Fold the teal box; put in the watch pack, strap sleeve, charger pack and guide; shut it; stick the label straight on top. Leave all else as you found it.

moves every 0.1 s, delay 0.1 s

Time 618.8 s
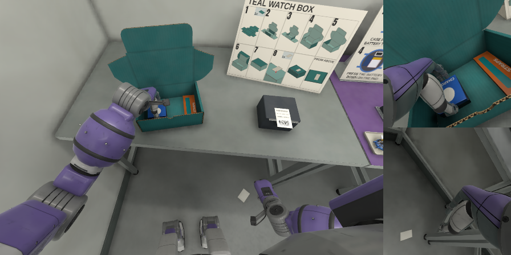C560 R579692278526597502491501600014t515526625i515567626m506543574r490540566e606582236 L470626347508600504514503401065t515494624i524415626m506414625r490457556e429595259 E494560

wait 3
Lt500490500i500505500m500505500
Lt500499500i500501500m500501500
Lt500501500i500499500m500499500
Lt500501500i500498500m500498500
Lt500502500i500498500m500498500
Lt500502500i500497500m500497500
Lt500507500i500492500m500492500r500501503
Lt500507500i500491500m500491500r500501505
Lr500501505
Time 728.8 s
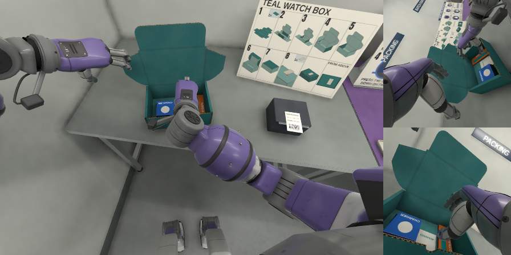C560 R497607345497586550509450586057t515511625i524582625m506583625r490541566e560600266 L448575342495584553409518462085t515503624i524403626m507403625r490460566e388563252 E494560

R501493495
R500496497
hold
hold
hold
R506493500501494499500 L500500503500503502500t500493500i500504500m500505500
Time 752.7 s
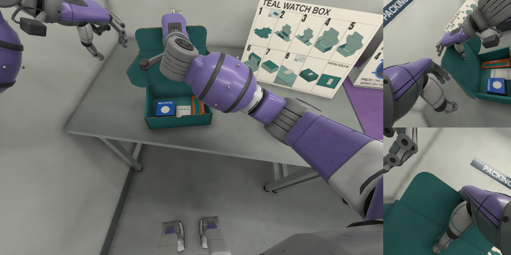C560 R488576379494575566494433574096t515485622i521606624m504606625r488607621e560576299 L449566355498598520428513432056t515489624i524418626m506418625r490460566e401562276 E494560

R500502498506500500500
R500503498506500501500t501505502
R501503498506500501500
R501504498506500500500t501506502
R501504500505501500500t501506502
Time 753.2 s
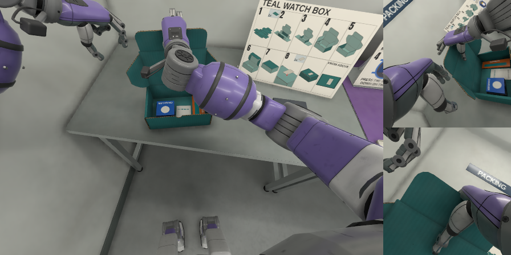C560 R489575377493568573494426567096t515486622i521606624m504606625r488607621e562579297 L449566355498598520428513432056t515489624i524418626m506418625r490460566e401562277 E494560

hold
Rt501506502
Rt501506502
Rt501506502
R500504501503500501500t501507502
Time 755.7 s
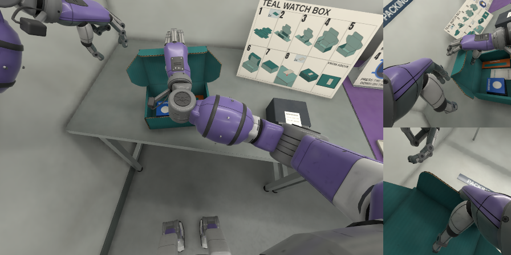C560 R489584370492550586496413550096t515488623i521606624m504606625r488607621e564586289 L449566355498598520428513432056t515489624i524418626m506418625r490460566e401562277 E494560

R500508500
R500508500503500500500
R500508501503501500500
R499508501503501501500
R499506501503500501500
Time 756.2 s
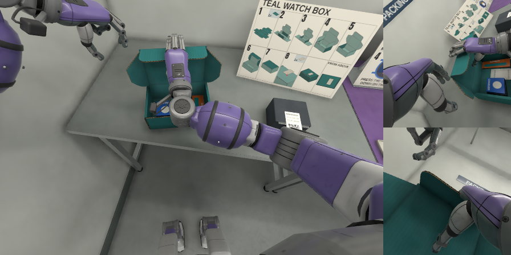C560 R489587370493546588496411546096t515488623i521606624m504606625r488607621e564587287 L449566355498598520428513432056t515489624i524418626m506418625r490460566e401562276 E494560

hold
hold
hold
R500502501
R500504501
R500505501501501499500
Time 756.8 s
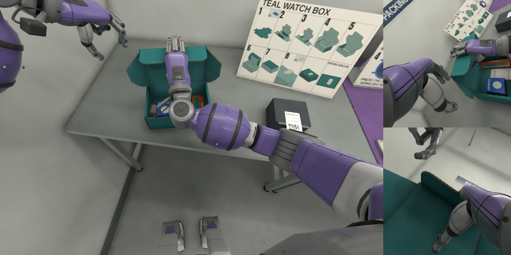C560 R489588370492544589497410544096t515488623i521606624m504606625r488607621e564588287 L449566355498598520428513432056t515489624i524418626m506418625r490460566e401562276 E494560

R500505502502501499500
R500505502
R499505501502500500500
R500506501
R500507501501500500500
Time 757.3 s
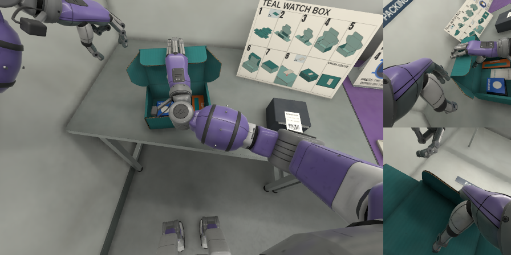C560 R489590371493541591496409541096t515488623i521607624m504606625r488607621e563588287 L449566355498598520428513432056t515489624i524418626m506418625r490460566e401562276 E494560

R500507502502501500500
R500500500500500500500i500497501
R500499500499500500500i500495502
hold
Ri500497501
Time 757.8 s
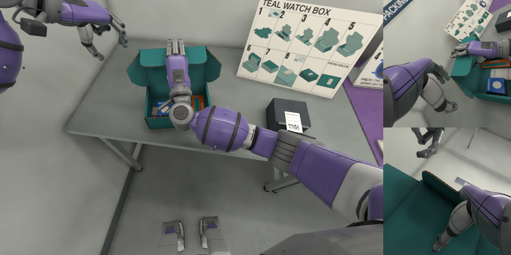C560 R489590371493541591497409541096t515488623i521607624m504606625r488607621e563588286 L449567355498598520428513432056t515489624i524418626m506418625r490460566e401562276 E494560

hold
Ri500497501
R500502500
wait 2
R500497500498501499500
R500491500495501499500
R500488500493500499500i500499500
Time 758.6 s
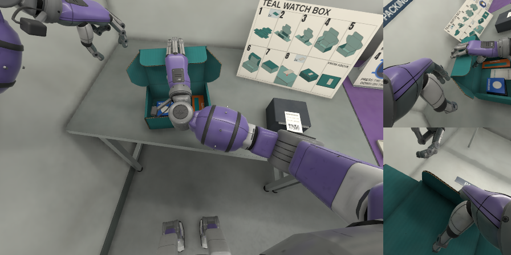C560 R489588370494544590496410544096t515488623i521604625m504606625r488607621e563588286 L449566355498598520428513432056t515489624i524418626m506418625r490460566e401562276 E494560

R500487500493500499500i500502499
R500489502494500499500
R499488504494500500500
R499487505493501500500
R500487503493500499500
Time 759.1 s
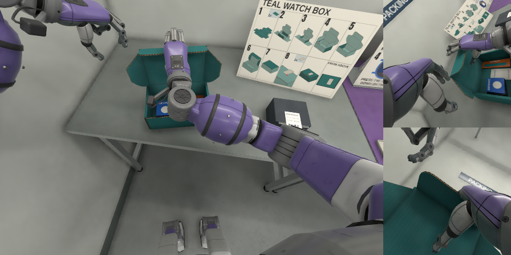C560 R489582371494554584496416554096t515488623i521606624m504606625r488607621e563586288 L449566355498598520428513432056t515489624i524418626m506418625r490460566e401562276 E494560

R501486496494500499500
R503483488495500500500
R503482484496500500500e504496503
R504483484495500499500
R507485485495498499500
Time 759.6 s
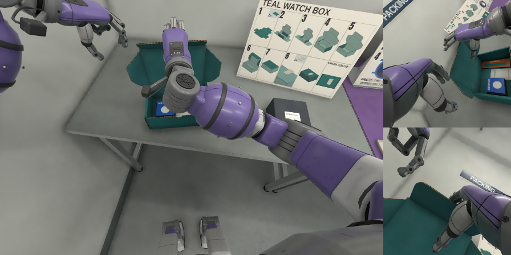C560 R490574366494562578495422562096t515488623i521606624m504606625r488607621e564584291 L449566355498598520428513432056t515489624i524418626m506418625r490460566e401562276 E494560

R510487486494495499500
R512488486494494499500
R512488485494494499500
R512488486494494499500
R511488488494494499500
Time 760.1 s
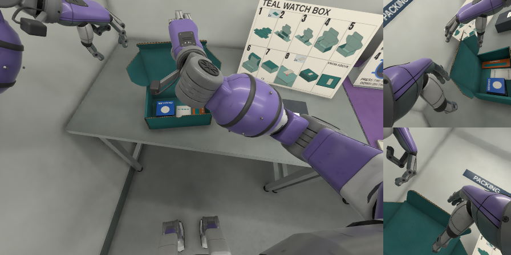C560 R495568358489571570487429570096t515488623i521606624m504606625r488607621e571582291 L449567355498598520428513432056t515489624i524418626m506418625r490460566e401562276 E494560

R507492493
hold
R501501500
hold
R502500501499499500500t500502501i500492502m500497501r500497500
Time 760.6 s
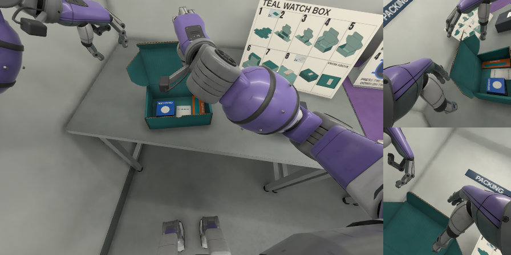C560 R498565355486574566484432572096t515488623i521606624m504606625r488607621e575579292 L449567355498598520428513432056t515489624i524418626m506418625r490460566e401562276 E494560

R509499505495495499500t500508501i500487501m500491500r500491500 L502501504499499498500
R517498509492491497500t500511501i500484501m500488500r500487500e529480504 L504503508499499497500
R521497511491489497500t500514501i500488500m500489500r500488500 L506504509498499496500
R523497511490488497500i500489500m500488500r500487500 L506503509498498496500
R522496510490487497500i500494500m500488500r500488500 L506503508498498496500
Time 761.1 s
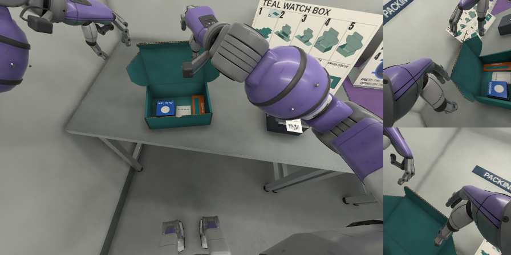C560 R506565359480583553470444577071t515503626i521587625m504592625r488591621e588570293 L451568358503598518430515430056t515489624i524418626m506418625r490460566e404563279 E494560

R520496511490488497500t500503498i500496500m500494500r500495500 L506503508499498496500
R520497511490488497500t500507499m500495500r500496500 L506503508499499496500
R520498511490488498500t500507500i500494500 L505504508498499496500
R515502512491489498500t500501500i500499500 L505503508498498496500
R508507514492490497500t500501500 L506503508498498496500
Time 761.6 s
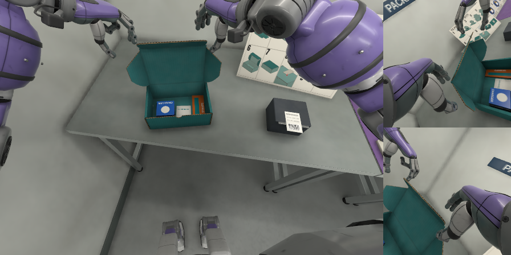C560 R516564364475591533450459576056t515510624i521580625m504583625r488583621e599557292 L455569363510598515434518427056t515489624i524418626m506418625r490460566e407564281 E494560

R504510515492490497500t500501500 L506503509499498496500
R504510515493490497500 L505503509499498496500
R504510515493491497500 L505503509498498496500
R504510514493491497500 L505503509498499496500
R503511514493490497500 L506504509499499496500
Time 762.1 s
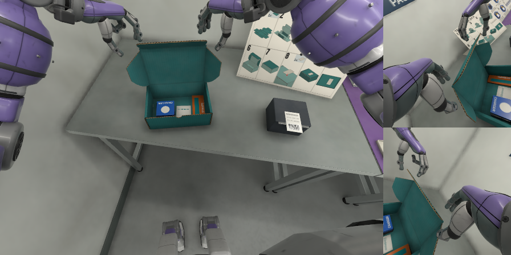C560 R518570371476596515435473571057t515511624i521582625m504583625r488583621e596553297 L458571367517598512437520425056t515489624i524418626m506418625r490460566e411564284 E494560

R503511514493491497500 L505503508499498496500
R501507509495494498500 L503502505
hold
hold
hold
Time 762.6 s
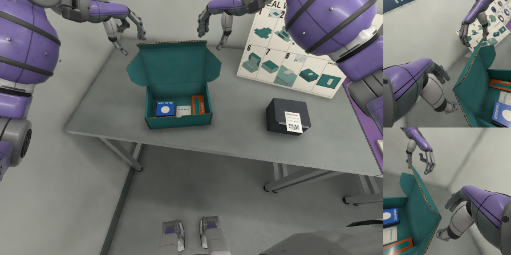C560 R519573374478597506428480566057t515511624i521582625m504583625r488583621e592552301 L460572369520597511439521423056t515489624i524418626m506418625r490460566e413565285 E494560

hold
R501502500 L500503501
R501505501 L499505501
R501506501501501500500 L500507500
R500506501 L499506501500500499500
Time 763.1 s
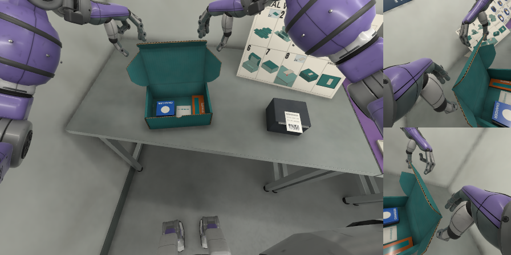C560 R519574375478597506428479566057t515511624i521582625m504583625r488583621e592552301 L460573370520597511439521423056t515489624i524418626m506418625r490460566e413565285 E494560

R500506500 L499506501
R500506501 L499505501
R501506501 L500505501
R501506500 L500505501
R501506500 L500506501
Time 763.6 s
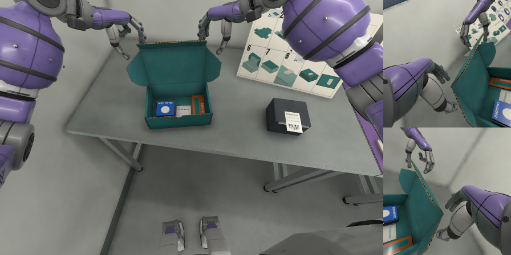C560 R520577375478597507428479566057t515511624i521582625m504583625r488583621e592554300 L459577370521597511440522423056t515489624i524418626m506418625r490460566e413567284 E494560

R500505500 L499506501
R500505500 L499506501499501500500
R500506500 L499506501
R500506501 L499506501
R500506501501501501500 L499506500
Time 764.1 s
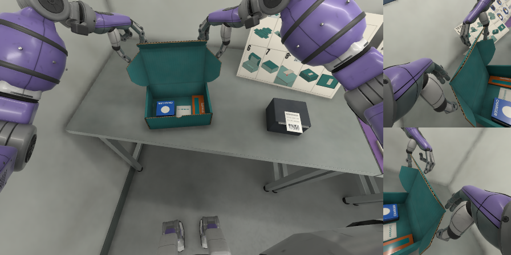C560 R520580375478597507428479566057t515511624i521582625m504583625r488583621e592555299 L459579371521597510439521424056t515489624i524418626m506418625r490460566e414567284 E494560

R500506501e502500499 L499505501
R500505501500500500500 L500505501
R499504500 L502505500
R497505499 L503505499
R496505499 L504505499
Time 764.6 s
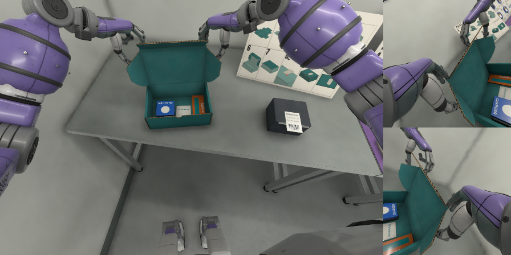C560 R519583375478597508429478567056t515511624i521582625m504583625r488583621e592556299 L459583371521597510439521424056t515489624i524418626m506418625r490460566e414569283 E494560

R496505499 L504505499
R496504498 L504504499
R496502498t500501500 L504501498
R495501497 L505500497
R494500497 L505501497
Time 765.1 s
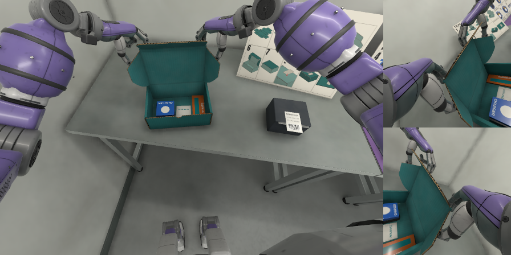C560 R517585374478597508429478567056t514511624i521582625m504583625r488583621e591557299 L462584370521597510439521424056t514489624i524418626m506418625r490460566e415570283 E494560

R494500497 L505501498
R495500497t501501500 L505501498t501500500
R495500497 L506500498
R495500497t502502500 L506500499t502499500
R495500497 L506500499t502499501
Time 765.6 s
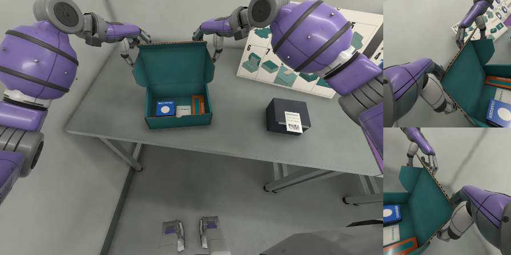C560 R515585373478597508429478567057t514510624i521582625m504583625r488583621e591557299 L464584369521597510439521424057t514490624i524418626m506418625r490460566e415571283 E494560

R494501497 L506500499
R495501497501500501500t503502500 L506501498501500500500t503498501
R497501496502500501500 L504501496503500499500t503497500
R499501494503500501500 L503501494504500499500t503496500
R499501493504500501500t503503500 L502501493504500499500
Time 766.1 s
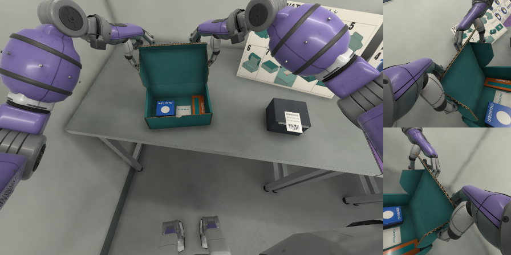C560 R512585371477597510429476566056t514511624i521582625m504583625r488583621e591559298 L467584367522597513439524425057t515490625i524418626m506418625r490460566e415573281 E494560

R500501494504500502500 L502501494504500499500
R500501494504500502500 L501501495504500499500
R500501494504500501500 L501502494504501499500t503497500
R500501494504499501500t504502500 L501502494504501499500
R500502494503499502500 L501502493504500499500
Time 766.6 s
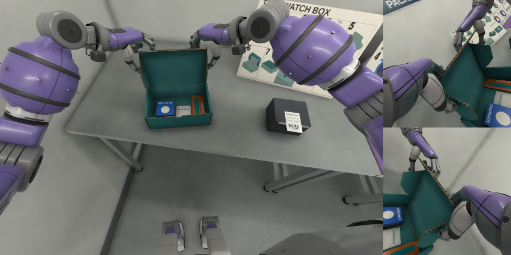C560 R512586368475595517429469563056t514512624i521582625m504583625r488583621e595561294 L467585364523595520438530427056t515489625i524418626m506418625r490460566e413576276 E494560

R500502494504500502500 L501502494504500499500
R500503494504500502500 L501503494504501499500
R500502494504499502500 L501502494504501499500
R500503494504499502500 L501502493504500499500
R500503493504500501500t503501501 L501502494505500499500t502498499
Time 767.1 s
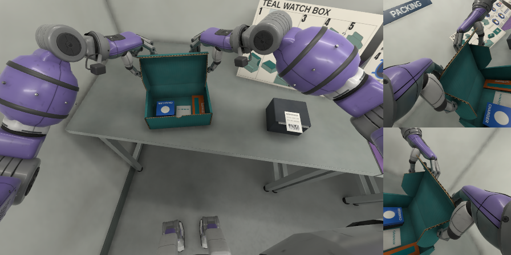C560 R512586365472593524429463560055t515512624i521582625m504583625r488583621e597562291 L467585361525593526438536430055t515488625i524418626m506418625r490460566e412578272 E494560

R500503493504500501500 L501503494504501499500
R500503494504499502500 L501503494504501499500
R500503494504499502500t502501500 L501503494504501499500
R501503494504500502500 L501503494504501499500
R501501496503500501500 L501502496503500499500t502499501
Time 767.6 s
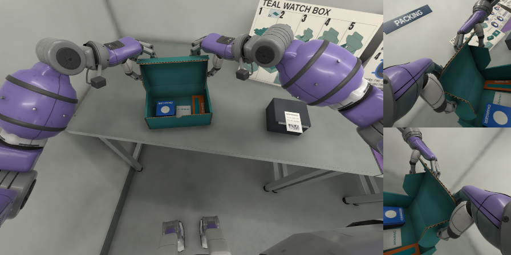C560 R513587362469590530429457556056t516511625i521582625m504583625r488583621e600564287 L468587358527590533438543434055t515487624i524418626m506418625r490460566e410581266 E494560

Li500500499
Lt502500501
R499501500t501501500 L500501500500500500500
Li500501500
R500501498 L501501498501500500500
R501501496501499501500 L502501496
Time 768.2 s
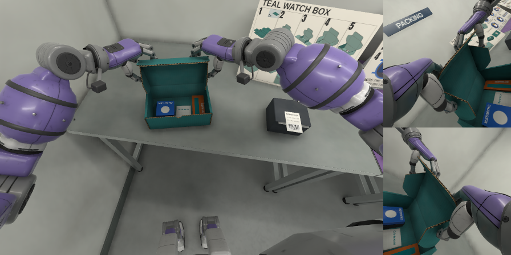C560 R513588361469589532429456555056t515511625i521582625m504583625r488583621e601565285 L468587357527590535438544435056t515488624i524417625m506418625r490460566e409582264 E494560

R502501494 L502501495502501500500
R502501493502499501500 L502502494503501500500
R502501494502500501500 L501502494
R501502495502500501500 L501503494503500499500
R500503495503499501500 L501503495504501499500
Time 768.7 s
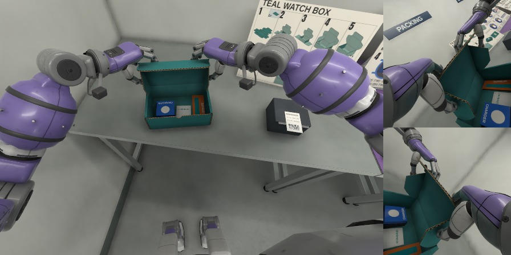C560 R514588358467588534429453553056t515511625i521582625m504583625r488583621e604565282 L468587355527588538437547437056t515489624i524418625m506418625r490460566e409583260 E494560

R501503494504499502500 L501504494504501499500
R501503494504499502500 L501504494504501499500i500501501
R501504494504499501500t502502499 L501504494504501500500
R500504494504499501500 L501504495504501500500
R500504495504499502500 L500504495504501499500
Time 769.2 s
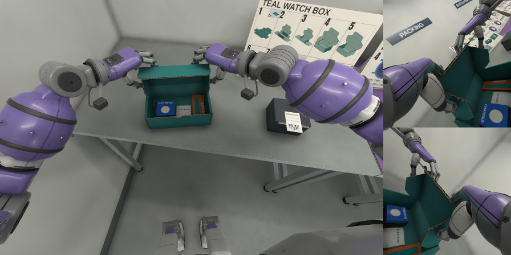C560 R514590356464585539429448548056t515511624i521582625m504583625r488583621e605566279 L469589352529585544437552442056t515489624i524417626m506418625r490460566e408584256 E494560

R500504495504499502500 L500505495504501499500
R500503495504499501500 L500505495504501499500
R500504495504499501500t502502501 L500504495504501499500i500502499
R500504495504499501500 L500504495504502500500
R500504495503499501500 L501504495504502500500i500503499
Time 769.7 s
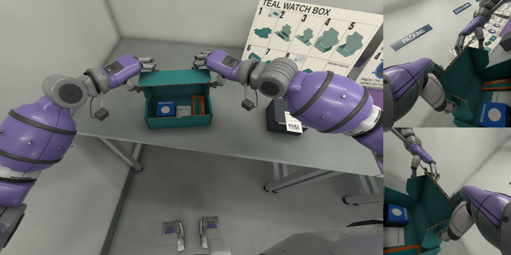C560 R514592353461580545430443542057t515511624i521582625m504583625r488583621e607568274 L469591350532581550437557448056t515489625i524417626m506418625r490460566e406585250 E494560

R500504495504499502500 L500504495505501499500
R500505495504499502500 L500504495504501499500
R500505495504499501500 L501505495504501500500
R500505496504499501500 L501505495504501500500
R500505496504499501500t503502500 L501505495504502499500
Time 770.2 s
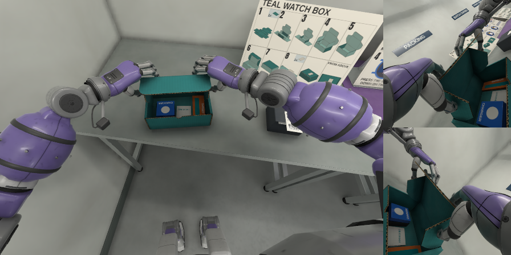C560 R514593351459577550430439537056t515511624i521582625m504583625r488583621e608569271 L469593348533577555436561454056t515489625i523418625m506418625r490460566e406586246 E494560

R500505496503498501500 L501505495504502499500
R500505496504498501500 L500505495504501499500
R501505496504499501500 L500505495504501499500
R501505495504499501500t501502500 L501506496504502500500i500502501
R500505495504499501500t501502500 L501506496504502500500
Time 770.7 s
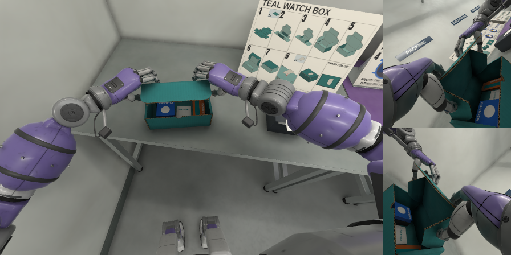C560 R514596349456572554430435530056t516511624i521582625m504583625r488583621e609569269 L469595345536572560436565460056t515489625i523418625m506418625r490460566e404586242 E494560

R500505496504499501500 L500506496504501500500
R500505497503498502500 L500505496504501500500i501502500
R500505497503498501500 L500505497503501500500t502498499
R500503498 L500503498502501499500
hold
